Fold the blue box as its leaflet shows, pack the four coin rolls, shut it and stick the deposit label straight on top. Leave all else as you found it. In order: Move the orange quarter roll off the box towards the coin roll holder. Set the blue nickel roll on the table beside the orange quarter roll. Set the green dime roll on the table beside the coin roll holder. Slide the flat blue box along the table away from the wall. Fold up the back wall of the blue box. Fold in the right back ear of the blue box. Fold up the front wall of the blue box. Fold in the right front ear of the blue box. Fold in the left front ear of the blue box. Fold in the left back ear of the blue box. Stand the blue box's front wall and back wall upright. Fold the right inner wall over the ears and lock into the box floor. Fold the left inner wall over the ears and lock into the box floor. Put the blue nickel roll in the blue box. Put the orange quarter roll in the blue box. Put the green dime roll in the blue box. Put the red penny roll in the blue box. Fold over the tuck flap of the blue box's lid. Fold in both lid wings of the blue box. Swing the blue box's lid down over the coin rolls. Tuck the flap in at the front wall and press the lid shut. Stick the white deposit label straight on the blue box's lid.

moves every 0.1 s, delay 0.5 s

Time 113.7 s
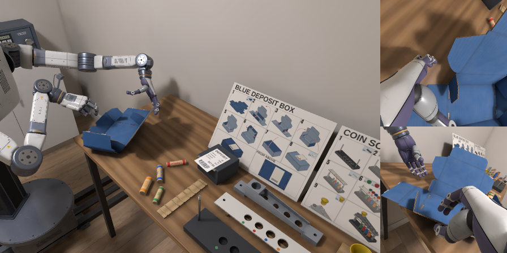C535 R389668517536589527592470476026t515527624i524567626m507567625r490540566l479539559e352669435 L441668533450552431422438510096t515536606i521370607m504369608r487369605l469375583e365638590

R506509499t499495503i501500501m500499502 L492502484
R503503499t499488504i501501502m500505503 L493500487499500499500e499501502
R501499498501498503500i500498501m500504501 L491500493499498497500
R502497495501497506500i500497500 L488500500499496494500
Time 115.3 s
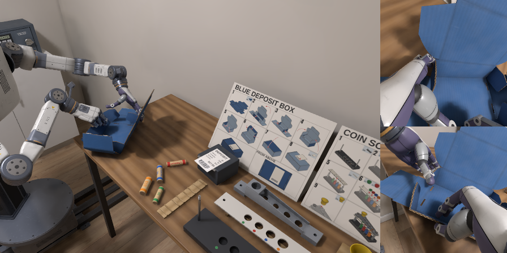C535 R397678511513594533599491487005t516535623i523551624m506560624r490541565l479539559e349668423 L422674520475559423407463502096t515536606i521369606m504369608r487369605l469375583e346652611

R496500497500496500500t503522491i498484493m500495498l500500498 L488506499499497491500
R497500497500496500500t504523491m500495498r500501497l500501498 L490505500499497492500
L494504500499499495500
R499499500t503525489i494487494l500501498 L497503499500500498500i500503502
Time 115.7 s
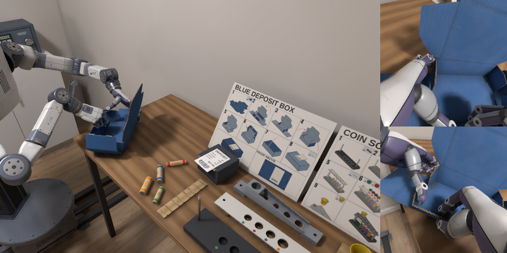C535 R398678510502594534600500494000t515539622i522551625m506553621r490540561l479540555e350665420 L418676521486560421403474497096t515536606i521369606m504369608r487369605l469375583e340654615

Rr499501498 Lt498500501
hold
hold
R502500501 L500502498t498496503m500502501r500506505l502505506
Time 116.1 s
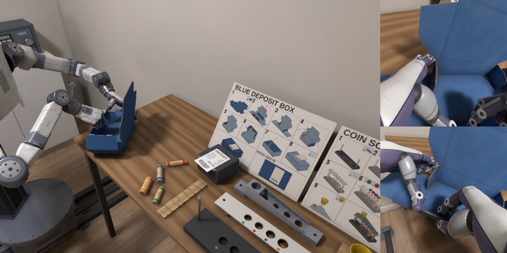C535 R396678508500594534600500499000t515537623i526548624m506551622r490541558l479540553e349665417 L414678521498560420401486492096t516537605i521370607m504369608r487369605l469375583e334657618

R503501501501499500500t505525489i493486493r500501500l500501500 L501503496500500499500t498490507i500506504m500504502
R504502500502499500500 L501503495t499484510i500510505m500506502
R504502501502500500500 L501503495500501499500t498483511i500510506m500505502
R504503501502500501500 L502504495501501498500r500501501
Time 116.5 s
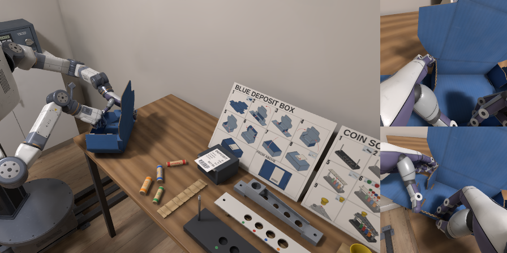C535 R396678508500594534600500499000t515537623i526549625m506551622r490542556l478541551e349665417 L414678521498560420401486492096t517537606i521370607m504369608r487369605l469375583e334657618

R504504502t504526488i492486493m499498499 L503506494t497487508
Li501506504m500502502r500502501l500501501
Lt495491505i501504503r500502502l501502502
R502504502 Lt494495503i501503503m500501502
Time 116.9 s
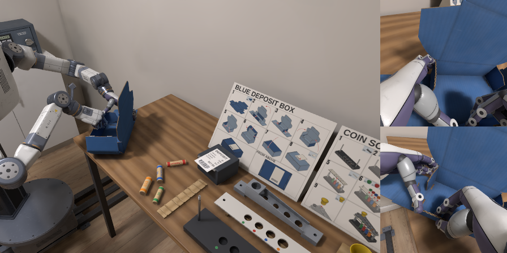C535 R397678508501593536600500499000t516537624i527548624m506551621r490543556l478542551e348666417 L414677520498560420401487493096t519531610i520375610m504374610r487375610l471380589e335657617

Rt505526489i493484492 Lt494498501i502502502m501500501r500501501
Lt494499500i502501501l500501501
Rt503513495i496492496m500499499 Lt494501499i502501500m501500500
R502503501500500500500t501500500i502499500m501500500 Li501500500
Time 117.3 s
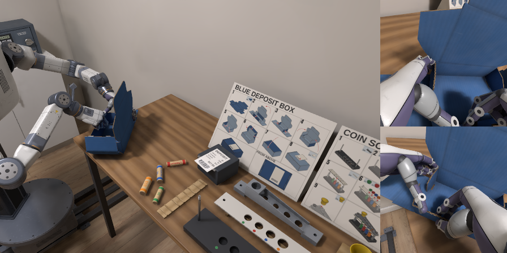C535 R398678508500593537600500499000t515537623i526549625m505551621r490543556l478542551e348666417 L414677519498560420401487492096t521529612i519375610m503375611r487377611l471381590e335657616

R502502500t501498500i502502500m500502500 Lt494500500
R501501500t501497500i503506501m500505501 Lt495499500m501500500
R501498500t501494500i503514501m500511502r500499502l500499501 Li501501501
R501495500t500493500i501514501m500510503r500499504l501497503 L500504499500501499500t495498501
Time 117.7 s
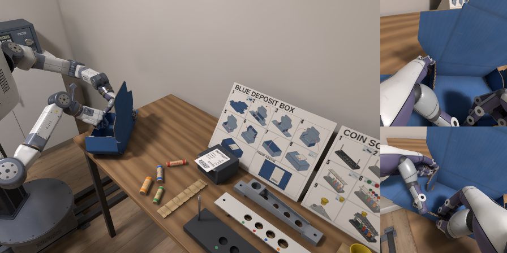C535 R398678508500593537600500500000t515537624i523549625m505551621r490543556l478542551e348666417 L414678519498560420401487492096t521531610i520374610m504374611r487378612l471382591e335658616

R501487499t500490499i499515500m500513502l501497504 Lm499501501
R501479498499501500500t500478499i498520500m500521502r500497504l501498504 Lt496495504i500503502
R502472496498500499500t500479499i498519500m501519501r500499505l500500505
R502469492497497498500t500487500r500499505 Lt496495503
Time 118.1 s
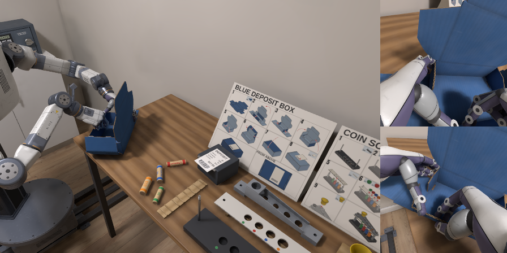C535 R398678508500593537600501500009t515530624i526554625m505555622r490542557l478542551e348666417 L415678518499561420401488493096t520535608i521372609m505372611r487378612l471382591e335658616

R502472484497491496500t500500501 Lt496496502i500502501
R501478475496484494500m500502500 Lt496497501m500501500
R500484467495479491500r500500501l501500501e488482458
R500487463495475489500t500502500 Lt496497502
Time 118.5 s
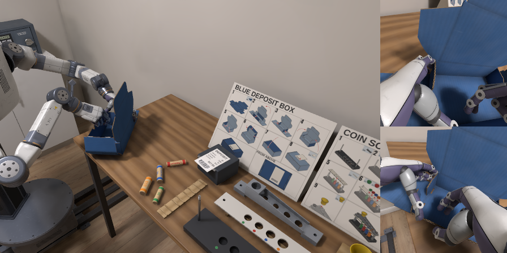C535 R398669507501594535600499500056t515508624i525579626m506579625r490540563l478539557e351662418 L414678518498560420401488493096t520535608i521372609m504372611r487378612l471382591e335658616

R500488461495473489500 Lt496494504i500503502m500502501
R500489461495472489500 Lt496491506i500504503m500503501
R500490460495472489500 Lt496491506i500505503
R500490460495472488500 Li500504503
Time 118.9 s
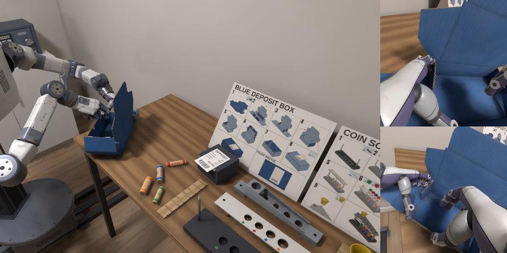C535 R398660496503596529597490524057t515511625i524582626m506582625r490540566l479539559e350656407 L414678518498560420401488493096t519536607i521373609m504372611r487378612l471382591e335658616

R500492459496472488500 Lt496494504
R501494455499473488500 Lt496496503i500502502m500501501
R503499449505476489500 Lt496497502i500502501
R506505442512479488500 Lm500500501
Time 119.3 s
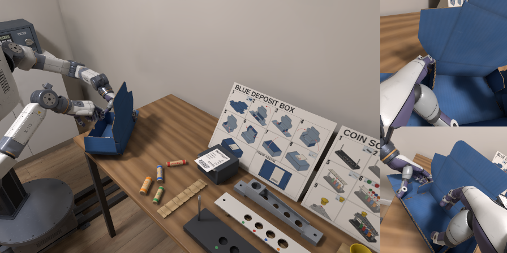C535 R398656479508597525578479559056t515511624i524582626m506582625r490540566l479539560e340648389 L414678518498560420401488493096t520534609i521373610m504373611r487378612l471382591e335658616

R509514444517482489500 Lt495498501i500502500
R511523451520485490500 Li500501501
R511533467521487491500 Lm500501500
R511541484520490492500
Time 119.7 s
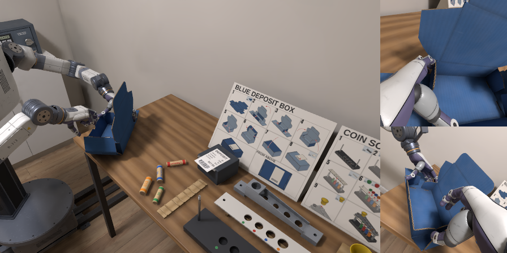C535 R399653463514595528551469580056t515511624i524582626m506582625r490540566l479539560e326644376 L414678518498560420401488493096t520534609i521373610m504373611r487378612l471382591e335658616

R508537495515493494500 Lt496497502i500502501
R504521500
R501505501502499499500
R500500502
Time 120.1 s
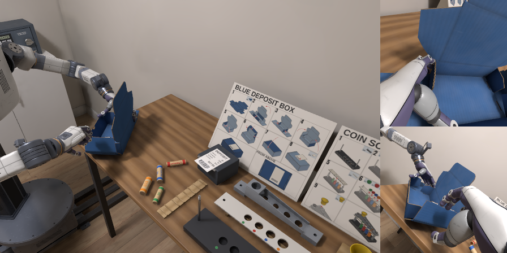C535 R403661444518581555527442577056t515511624i524582626m506582625r490540566l479539560e315652375 L414678518498560420401488493096t519536608i521372609m504372611r487378612l471382591e335658616

hold
hold
hold
R500500502499499501500 L502503500t496493504i500504502m500502501
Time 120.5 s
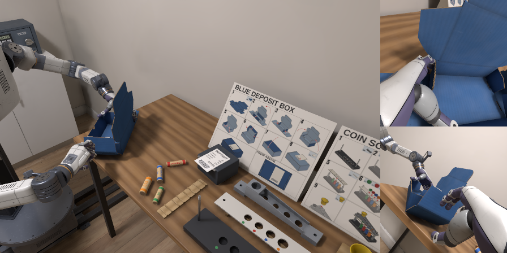C535 R405670443519571568519430569056t515511624i524582626m506582625r490540566l479539560e316662381 L414678518498560420401488493096t519536608i521372609m504373611r487378612l471382591e335658616

R499500504 Lt496487509i499508505m500504502
R499500506499498500500 L503503500t497479512i499512506m500507503
R499500506499498500500 L504503500t497477513i500512507
R500500506 L504504499t496477512i500511506m501506503r500501501
R500500505499499500500 L503506498t496480510i500509505l500501501
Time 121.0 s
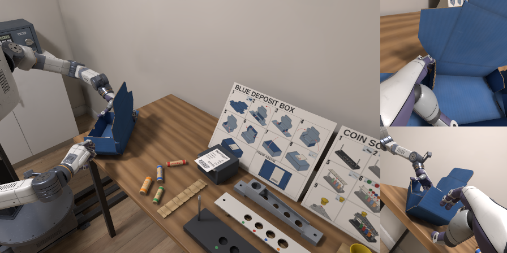C535 R405670443519571567519430569056t515511624i524582626m506582625r490540566l479539560e316662382 L414678518498560420401488493096t519536608i521372609m504373611r487378612l471382591e335658616

R500500503 Lt495481509i500508504m501504502r500502502l500501502
Lt494483507i500508504m500504502r500502502l500502502
Lt492485506i499506503m500502501r500502501
Lt491489505i499504502
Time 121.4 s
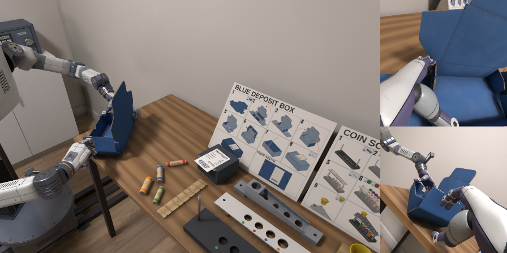C535 R405670446517573567518431570056t515511624i524582626m506582625r490540566l479539560e317662382 L416677519498560420401488494096t522526614i521380614m503378613r487378612l471382591e336657616

Lt491495502i499501500m500499499
Lt490500500i499499499m500497499l500498498
Lt490502499i500498499m500497499
R501501499 Lt490502499i500498499m500497500
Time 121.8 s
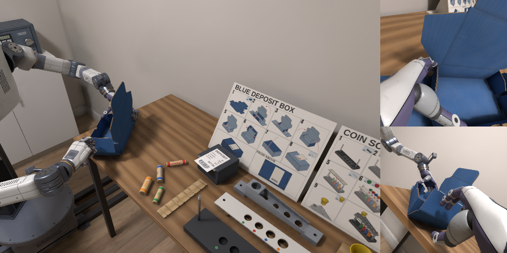C535 R404670447516573566517432571056t515511624i524582626m506582625r490540566l479539560e317662382 L416677518497560420401487494096t525520618i522383616m504381615r487380614l472385594e336657616

Lt491501499i500498499m500498500
Lt491502498i500498499
Lt491498501i500502502m500503502r500504503l499501501
Lt491498501m500503502
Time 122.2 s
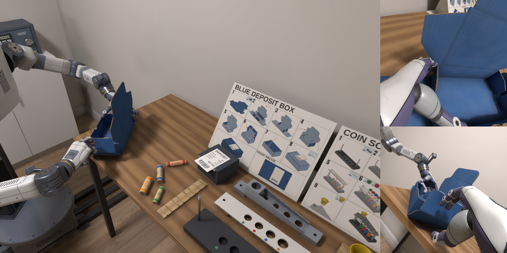C535 R404670447516573566517432571056t515511624i524582626m506582625r490540566l479539560e317662382 L416677518497560420401487494096t525525616i521380614m504379614r488381614l472387596e336658616

hold
R503500507500496501500 Lt491499500
R507498518499490501500 Li500502501m500501501
R510497527498487501500
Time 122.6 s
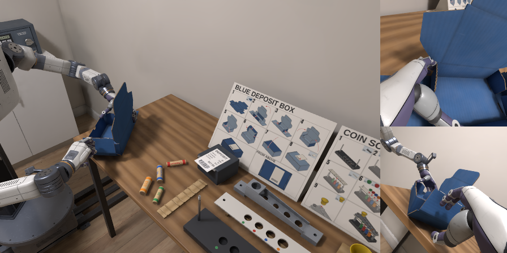C535 R405670446516573566517432571056t515511624i524582626m506582625r490540566l479539560e317662382 L416678518498560420401487494096t524527614i521377613m504377614r488381614l473387596e336658615

R510497531498489500500 Li500501501
R508497531499493500500i499500500
R506498530498497500500
R505499531495499500500
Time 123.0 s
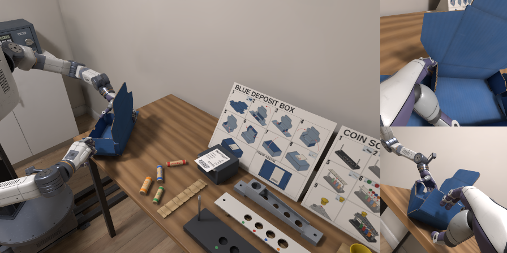C535 R405670448514573567515432572056t515511624i524582626m506582625r490540566l479539560e322662385 L416677518498560420401488493096t523527614i521379614m504378616r488385617l472388597e336658615

R504502531490500501500e515492506
R503506528485500501500
R503510521482500501500
R502509514484500501500
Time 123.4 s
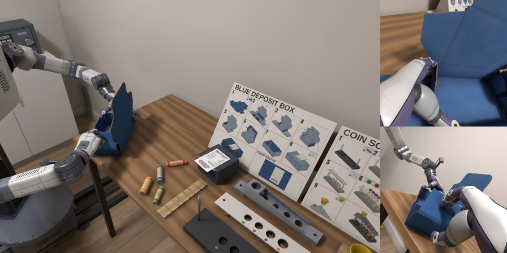C535 R408668462504575566505434575056t515511624i524582626m506582625r490540566l479539560e332662392 L416677518498560420401487493096t523527614i521378614m504378616r488385617l472388597e336658615

Lt492500500
R501502501m500501501
hold
hold
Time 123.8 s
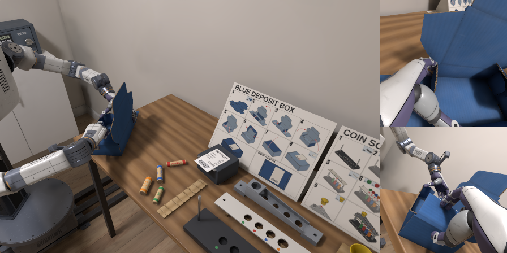C535 R409670472503584554505446584056t515511624i523582626m506582625r490540566l479539560e338658394 L416677518498560420401487493096t523527614i521378614m504378616r488385617l472388597e336658615

hold
hold
R500501501
Rm500499500
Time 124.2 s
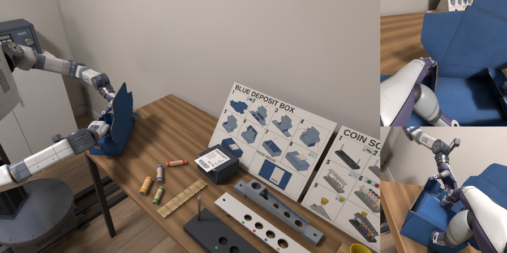C535 R409672474502590544506456589057t515511624i523582626m506583625r490540566l479539560e340657395 L416677518498560420401488493096t523528614i521378614m504378616r488385617l472388597e336658615

R501501501
R501501501
hold
hold
R500504501492500501500t500503500i500499500m500498500
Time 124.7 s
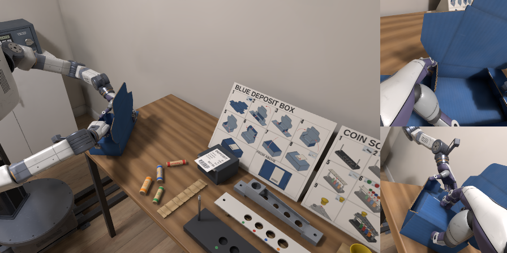C535 R409672474503590545506455589056t515511624i523582626m506583626r490540566l479539560e340657395 L416677518498560420401488493096t523528614i521378614m504378616r488385617l472388597e336658615

R500506502484500501500t500508500i500497500m500496499r500501498l500500499
R500507503481500501500t500509500i500496500m500495499r500500497l500500497
R499507503481500501500t500509499i500495499m500494499
R499507502481500502500t500508499i500495499m500494499r500500497
R500508502481500502500t501509498i500495499m500493499r500500497l501500498
R500508502482500502500t501505499i500497500l500501498
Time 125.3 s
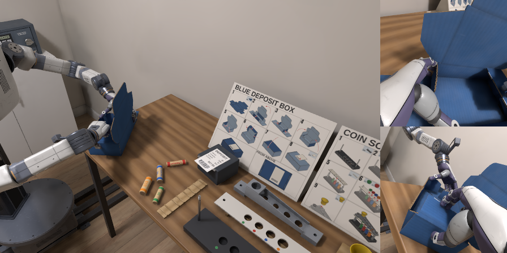C535 R409673474502592538506462592055t515512624i523582626m506582626r490540566l479539560e342654395 L416677518498560420401488493096t523528614i521378614m504378616r488385617l472388597e336658615

R500508501483500501500t501504500r500501498
R500508500484500501500
R500509498486500501500e511488507
R500511497488500502500
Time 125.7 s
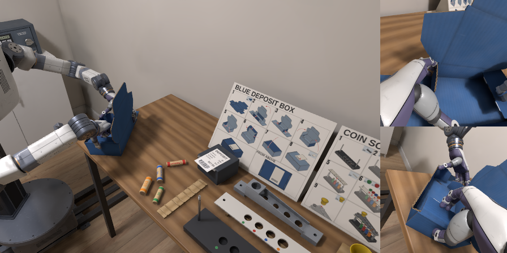C535 R409675474501599512506488599044t514519624i523577625m506579625r490540562l479539557e348648397 L416677518498560420401488493096t523528614i521378614m504378616r488385617l472388597e336658615

R500513495489500502500m500498501
R500514494491500502500
R500515492t501507499i500497500m500495501
R500516490t501508499i500496501l500500499
